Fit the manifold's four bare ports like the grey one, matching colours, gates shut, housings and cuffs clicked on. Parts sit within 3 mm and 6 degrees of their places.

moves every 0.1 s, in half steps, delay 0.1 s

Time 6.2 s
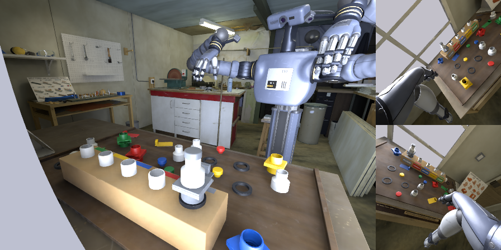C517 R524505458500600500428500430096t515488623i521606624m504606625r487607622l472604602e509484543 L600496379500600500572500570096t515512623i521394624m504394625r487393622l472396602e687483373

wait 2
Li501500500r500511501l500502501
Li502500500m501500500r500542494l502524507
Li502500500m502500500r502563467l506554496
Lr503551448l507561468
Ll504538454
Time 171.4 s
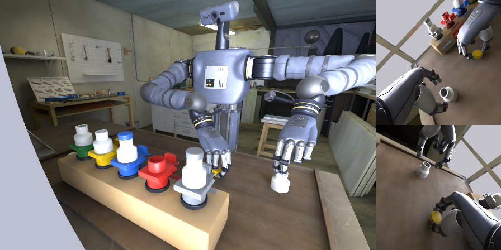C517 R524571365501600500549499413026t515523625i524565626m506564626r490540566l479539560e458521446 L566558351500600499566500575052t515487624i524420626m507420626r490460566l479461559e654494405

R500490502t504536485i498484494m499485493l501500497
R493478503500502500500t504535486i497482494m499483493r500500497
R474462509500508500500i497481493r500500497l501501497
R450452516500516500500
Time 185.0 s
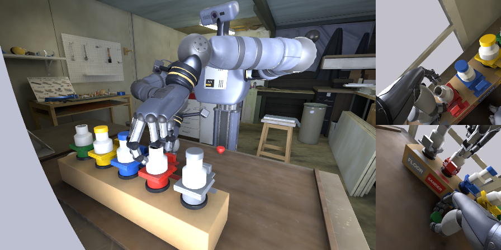C517 R486571365500600499465499406027t515522625i524563626m506564626r490540566l478539559e445518453 L485537328500600499566501575054t515488624i524419625m506419625r490459563l478461556e576487377

R500498502t502530491i498490496m499487495r500500497l501500497 L500474502r500500502l500500502e503480503
R500488502i498488496m499487494 L504458509500504500500l500500502
R495474503i498487496m499485494r500500497l501500497 L514450521500508500500r500501501
R483454513r500500497l501500498 L534462550500520500500
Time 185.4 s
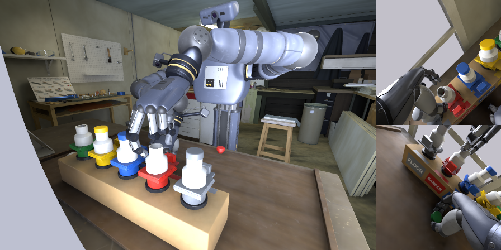C517 R486570365500600499465500406023t515525624i524563625m506564626r491540564l479539557e444518453 L485532329500600499567501575054t515488624i524419625m506419625r490459565l478461558e577484377

R467436521l500500498 L552486579500530500500l501500501
R445424529r500500497l500500498e450458532 L563508596500538500500e601502497
R428418531e444452543 L567522605502540500500e600506503
R412418526t502528491i498486495m500485493r499500497l500501498 L567534607502540500500
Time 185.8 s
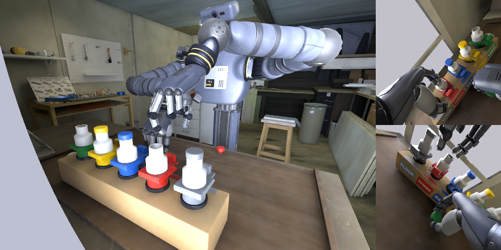C517 R479557369500600499465499406023t515525624i524563626m506563626r491540561l479539555e437512457 L494528343500600498580502560054t515488624i524419625m506419625r490460566l479461559e593482376

R406420516t502527491i498487495l500501498 L565542604502540498500
R403426505r500501498 L566548600502540498500
R399430494i498488496l500501499 L567550598502540498500e572526518
R397436484 L566552600502538498500e567520521
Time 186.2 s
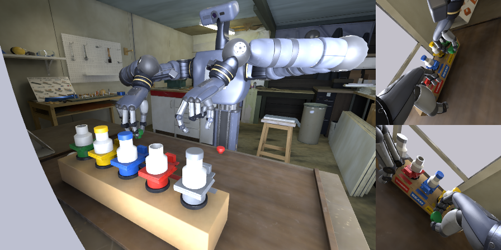C517 R459540373500600499465499406023t515525625i524563625m506563626r490540558l479540552e427503466 L509536366499600498594501534054t515488624i524419625m506419625r490460566l479461560e612487378

R397440475t502529490i498487495r499501499l500501499 L564556600502538500500e560522523
R401452468l500501499 L563560598502538500500
R412466462t503532488i497485494m499483492r499501499 L562562593502536498500
R434486467t504535486i497484494m499482491r500502499 L557564586502534498500
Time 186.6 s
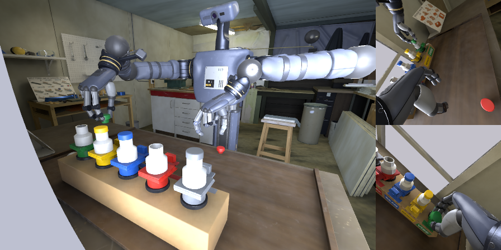C517 R437527368501600499465500406023t515525625i524562625m506563626r490541557l478541551e426496468 L522548387499600498600501506054t515488624i524419625m506419625r490460566l479461560e626492383

R455500474t504536486i497483494m499481491 L549564576502530498500
R477506485 L537554557502522500500
R491508494t503533488i497485495m499482492e500494498 L522540538500514500500
Rt503530489i497486495m499484492e498496502 L512526519500508500500e503502503
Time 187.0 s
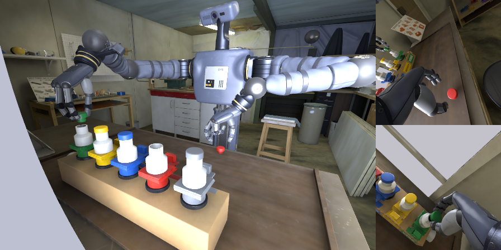C517 R427526362501600500465500406023t515525625i524562625m507563626r490543556l478542551e429495464 L532560403499600499599500486054t515488624i524419625m506419625r490460566l479461560e634498388

Rt502527491i497488496m499486494 L505516507
hold
Ri498488496 L500504500
R500500500
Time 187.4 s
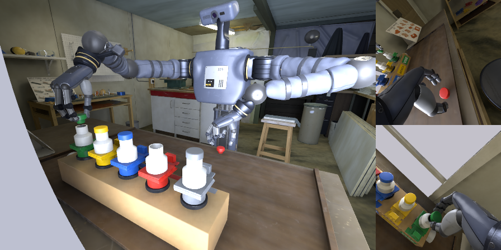C517 R426527362500600499465499406023t515525625i524563625m507563626r490543556l478542551e428495464 L534565406499600499598501481054t515488624i524419625m506419625r490460566l479461560e634498388

L500500500
R500500500
R500504500498500500500
R500508498
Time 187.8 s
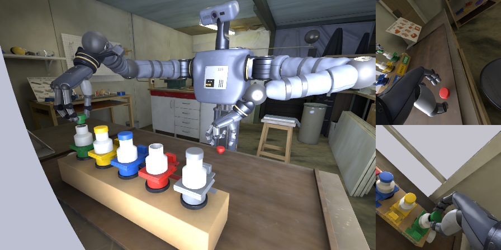C517 R426527362500600499465499406023t515525625i524563625m507564626r490543556l478542551e428495464 L534565406499600499598501481054t515488624i524419625m506419625r490460566l479461560e634498388

R500510498
R500510498
R500512500
R500512502
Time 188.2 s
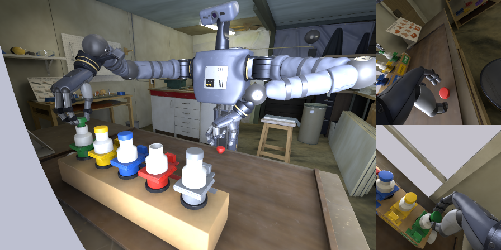C517 R426529361500600498465499406023t515525625i524563625m507564626r490543556l478542551e428496464 L534565406499600500598501481054t515488624i524419625m506419625r490460566l479461560e634498388

R500510502
R500514500t503528490i497487495m499484493
R500518500500500500500t504532489i497485495m498483492
R500522500t504535487i497484494m498481491
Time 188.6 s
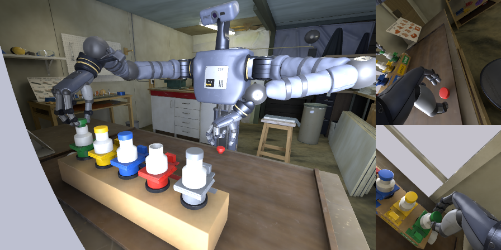C517 R426530361500600498465498406023t515525624i524562625m507563626r490543556l478542551e428497464 L534565406499600499598501481054t515488624i524419625m506419625r490460566l479461560e634498388

R498524500t505537485i498483493
R498526500
Ri497483494
hold
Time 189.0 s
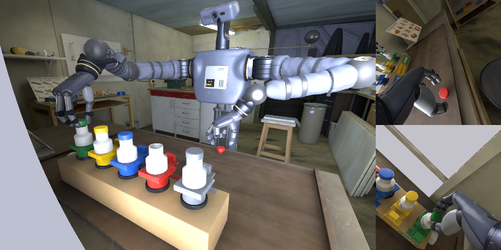C517 R426531362500600497465497406022t516525624i525562625m505563625r490543556l478542551e428498465 L534565407499600499598501481054t515488624i524419625m506419625r490460566l479461560e634498388

hold
R498524500
R498528500
R498534500t503536486
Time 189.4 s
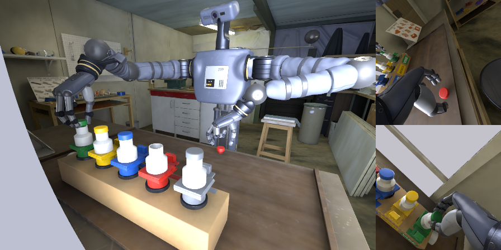C517 R426531362500600497465497406022t516525624i523563625m505563625r490543556l478542551e428498465 L534565407499600499598501481054t515488624i524419625m506419625r490460566l479461560e634498388

R498542500
hold
hold
R496526499
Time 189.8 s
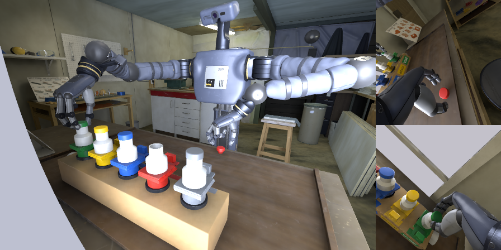C517 R426533362500600496465496406022t516525624i523563625m505563625r490543556l478542551e428499465 L534565407499600499598501481054t515488624i524419625m506419625r490460566l479461560e634498388

R496516499
R496508499
R498504500
R498502500
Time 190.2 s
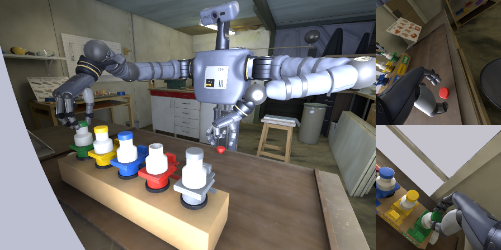C517 R426532362500600498465498406023t516525624i523563625m505563625r490543556l478542551e428498465 L534565406499600499598501481054t515488624i524419625m506419625r490460566l479461560e634498388

hold
hold
R498502500t501519495i499491497m501490496 L500510500t500494500i500505500m500504500
Rt500500499i500499500m500499500 L498518500
R498500500t500499500i500502500m500501500 L498522500i500505500m500504500
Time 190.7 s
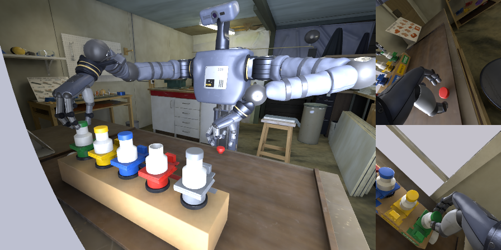C517 R426532362500600498465498406023t516525624i523563625m505563626r490543556l478542551e428498465 L534566406499600499598501481053t515487624i524420625m506420625r490460566l479461560e634499388

R498498500t500498500i500503500m499503500 L500522500t500496500i500505500m500504500
R500488500t500498500i500504500m499504500 L500518500i500505500m500504500
R502476502t499495500i500508500m500509500r500499502l500499501 L500512500t500497500i500504500m500504500
R513468517496502501500t499493500i500510500m501510500r500497503l501497503 L500506500t500497500i500504500m500504500
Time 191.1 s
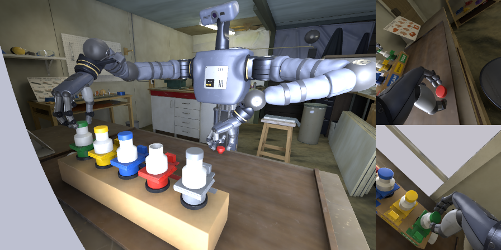C517 R426531361500600498465498406031t516521624i523567626m504567626r490543556l478542551e428498464 L534570406499600500598501481039t515481624i524427625m506426625r490460566l479461560e634501388

R524466538493504505500t499496500r500498506l500499504e471486539 Lt500497500i500504500m500504500
R539468564489508506500t499499500m501504500r500499504l500499503 L500500502t500497500i500504500m500504500
R553472585484510507500t499501500l500501504 Lt500497500i500504500m500504500
R564476600480510508500r500500502l501499504 Lt500497500i500504500m500504500
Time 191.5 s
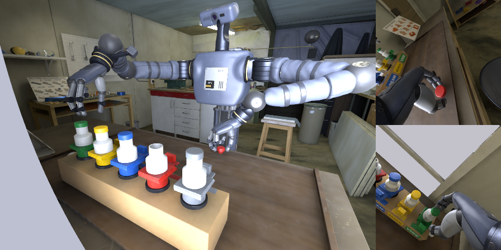C517 R432524371496600491461490408044t515517625i523576626m505576626r490541561l478540555e423496472 L534571406499600500598501481031t515478624i524432625m506431625r490460566l479461560e634502388

R571482608480512508500t500501500r500500502l501499504 Lt500497500i500504500m500504500
R569488605482512508500m501500500r500500502 Lt500500501i500502500m500504500
R565494596484510509500r500500502 Lt500501500i500499500m500504500
R549502574488508508500r500500502e491502531 L500492500t500499500i500501500m500499500e496490499
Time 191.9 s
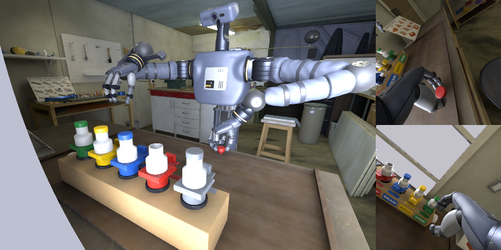C517 R446520393488596476455473415044t515517625i523576626m506576626r490540564l479539559e415497488 L534571406499600499598501481027t515477625i524435625m506435625r490460566l479461560e634502388

R534506550491506504500r500500502e496498518 L499482496t501486496i499507498m500504498r500500499l500500499
R519510527496504501500e498502508 L488470481500492500500t502475493i498512497m500509496r500500497l500500497
R510510512 L476460462500484500500t502478494
R502506502 L460450438500476500500t502477493i498513496m500510496r500500497
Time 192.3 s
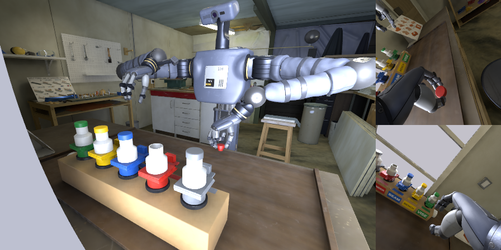C517 R453521403484594471452467419044t515517625i523576626m506576626r490540566l479539559e414498493 L532566403499600500599501485024t515474624i524435625m506436625r490460564l479460558e633499387

L451444424500470498500t502477493m500511496r500500497l501500498
L445440416500468500500t502476492l501499498
L441440413500466500500t502475492i498514495r500500497l500499498
Re500498500 L442442411500464500500t503473491m499512495r500500497l500500498e447472478
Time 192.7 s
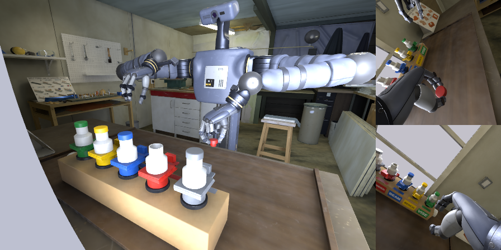C517 R452522403484594471452467418044t515517625i523576626m506576626r490540566l479539559e414498493 L522554387500600500600500507023t515474624i524436625m506436625r490460561l479460555e627496384

L442444410498464500500t503471490i497515495m499513494l500500498e441468479
L442444410498466500500t504468488i497517494m499514493r500499498l500499498
L442446410500466500500t504467487i497517494l500499498
L440446409498464502500r500499499
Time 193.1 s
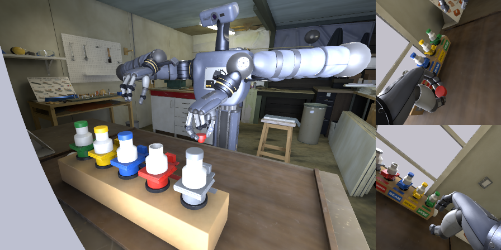C517 R453522403485595471452467418044t515517625i523576626m506576626r490540566l479539559e414499493 L511543369500600500595500530023t515474624i524436625m506437624r490460558l479459553e614490379

R502500500 L440450409498464502500m500514494r499499499l500499499
L440452407498464500500e422474491
L440456407498464500500e413472495
L442464411498464500500t504468487r500499499e412478501
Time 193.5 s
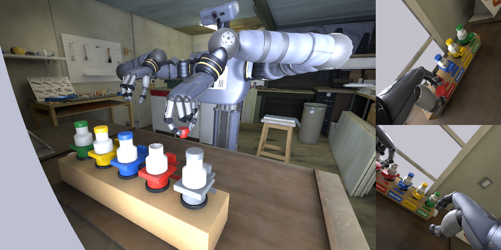C517 R453521403484594471452467418044t515517625i523576626m506576626r490540566l479539559e414498492 L496530347500600500582500557022t515473624i524436625m506437625r490459557l478458551e598485376

L448474419498468500500e415486506
L459484436498476502500
L473498455498482500500
L487508477498490500500
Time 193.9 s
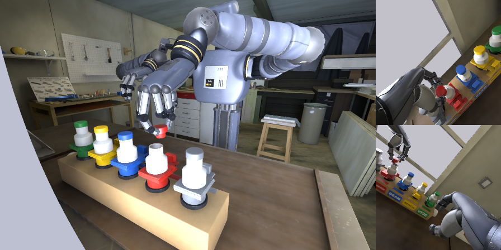C517 R452522403484594471452467418044t515517625i523576626m506576626r490540566l479539559e414498493 L487525332500600500569500572022t515473624i524436625m506436625r490458556l478458551e580481377

L496510491
hold
L500502500
hold
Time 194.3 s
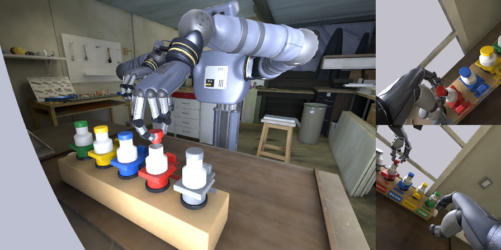C517 R453521403484594471452467418044t515517625i523576626m506576626r490540566l479539559e414498493 L485527329500600500566500575022t515473624i524436625m506436625r490458556l478458551e576482377

hold
L500502500
L499506496502500498500
L499510496
L498512498
L500510498
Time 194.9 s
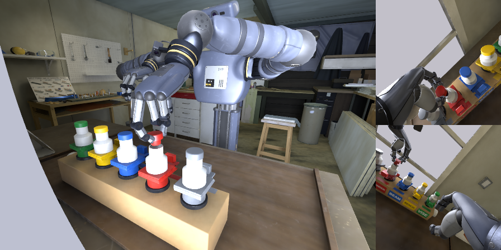C517 R453521403484594471452467418044t515517625i523576626m506576626r490540566l479539559e414498493 L485528328501600501566499575022t515473624i524436625m506436625r490458556l478458551e575483377

L502510500
L502510500
L500512500
L500516498
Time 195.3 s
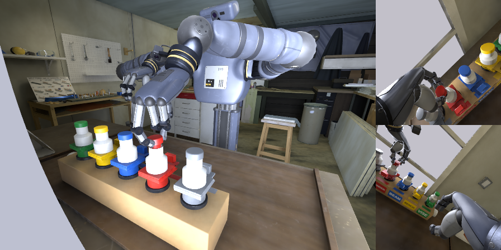C517 R453521403484594471452467418044t515517625i523576626m506576626r490540566l479539559e414498493 L485530328501600500566499575022t515473624i524436625m506436625r490458556l478458551e575484377

L500520498
L500524498
L500528498502500498500
L499502496500500500500
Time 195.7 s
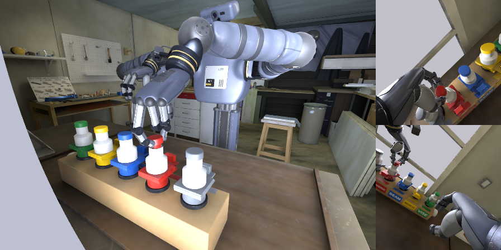C517 R453521403484594471452467418044t515517625i523576626m506576626r490540566l479539559e414498493 L485530328500600500566500575022t515473624i524436625m506437624r490458556l478458551e575485377

L499500496500500498500
hold
hold
L500502498
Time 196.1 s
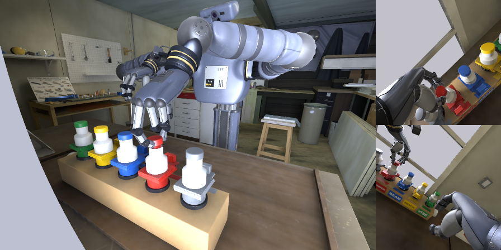C517 R453521403485594471452467418044t515517625i523576626m506576626r490540566l479539559e414498493 L485530328500600500566499575022t516474624i524436625m506437624r490458556l478458551e575485377

hold
hold
L500514500
L500528500
L502538498502500498500
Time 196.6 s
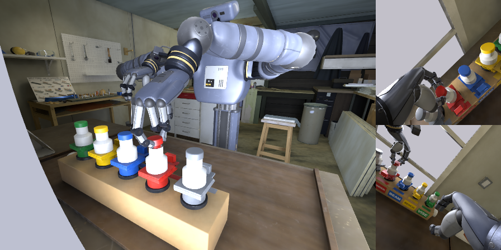C517 R453521403484594471452467418044t515517625i523576626m506576626r490540566l479539559e414498493 L485530328500600500566500575022t516474624i524436625m506437624r490458556l478458551e575485377

L500546498
L500546498
hold
L500528498
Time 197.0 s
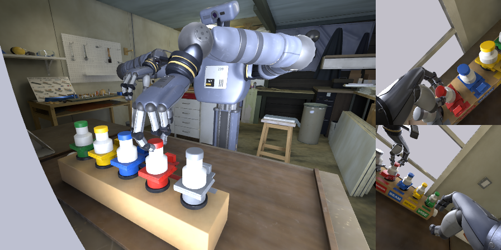C517 R453521404484594471452467418044t515517625i523576626m506576626r490540566l479539559e414498493 L485532328499600500566501575022t515474624i524437625m506437624r490458556l478458551e575486377

L500518498
L500512498
L500506500
L500504500
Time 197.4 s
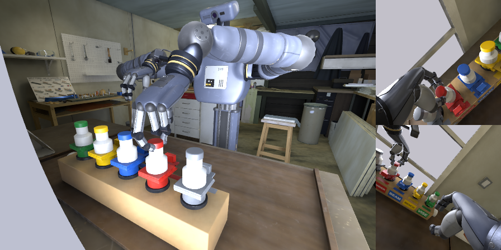C517 R453521403484594471452467418044t515517625i523576626m506576626r490540566l479539559e414498493 L485532328500600501566499575022t515474624i524437625m506437624r490458556l478458551e575486377

L500504500
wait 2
L500502500t502479494i498510497m500508497
L500500500t500496500i500502500m500502500
Lt500501500i500499500m500499500
L500500500t500502500i500497500m500498500
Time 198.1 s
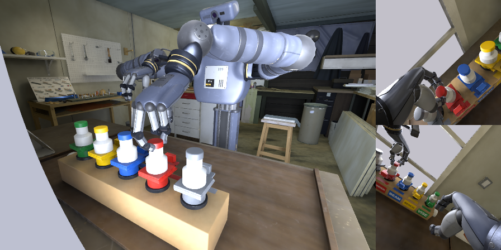C517 R453521403484594471452467418044t515517625i523576626m506576626r490540566l479539559e414498493 L485532328501600501566499575023t516474624i524436625m506437624r490458556l478458551e575486377

L500490500t500503499i500496499m500496499
L503478503t500505500i500494500m500493500r500501501l500501501
L514468511497498503500t500505500i500493500m500491500r500503503l500500503
L530468521492496507500i499494501m500493501r500501506l500501504e554474495
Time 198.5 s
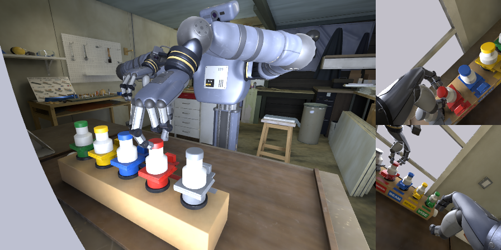C517 R453521403485595471452467418044t515517625i523576626m506576626r490540566l479539559e414498493 L485530328501600501566499575032t515479624i525432625m506432624r490458556l478458551e575485377

L558468535488492510500t500501500r500501505l501502506e587472494
L581470550485488511500
L595474562482486515500t500499500r500500502l500500502
L600480565480486516500r500500502l500500502
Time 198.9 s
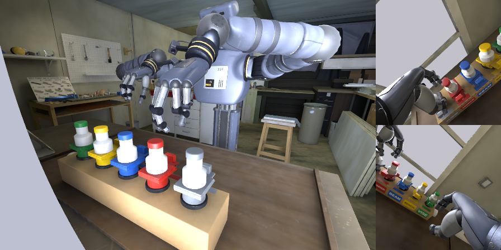C517 R452522403485595471452467418044t515517625i523576626m506576626r490540566l479539559e414498493 L493524334496600494562508578041t515482624i524426626m506426625r490460562l478460557e593480376

L597488564479486514500r500500502
L584494557481488510500r500500502
L562502542488492508500r500500502l501501501
L541506527493494505500e544506514
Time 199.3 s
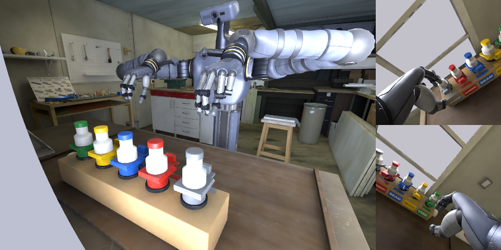C517 R453521403485594471452467418044t515517625i523576626m506576626r490540566l479539559e414498493 L514520347486596477552527581041t515481624i524425626m506426625r490460564l478460559e617482380

L522508513496496501500e517498508
L509508504
L502506500
hold
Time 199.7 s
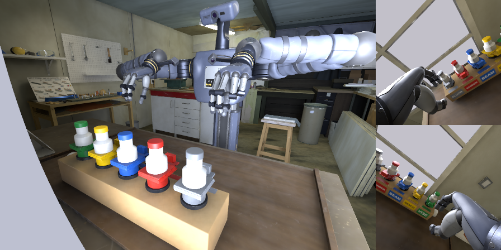C517 R453522403485595471452467418044t515517625i523576626m506576626r490540566l479539559e414498493 L521521352484594471548533581041t515481624i524426626m506426625r490460566l479461560e623483382

hold
hold
hold
hold
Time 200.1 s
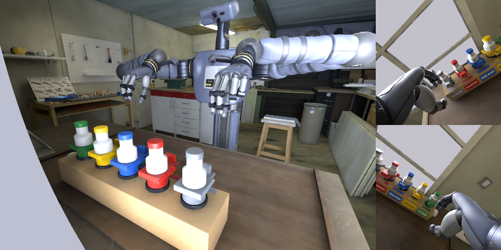C517 R453521403484594471452467418044t515517625i523576626m506576626r490540566l479539559e414498493 L522521352484595472548533581041t515481624i524426626m506426625r490460566l479461560e623483382

hold
hold
hold
hold
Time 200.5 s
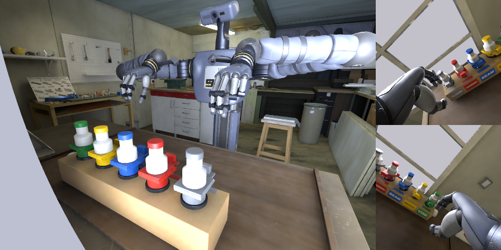C517 R453521403485594471452467418044t515517625i523576626m506576626r490540566l479539559e414498493 L521521352484595472548533581041t515481624i524426626m506426625r490460566l479461560e623483382

done
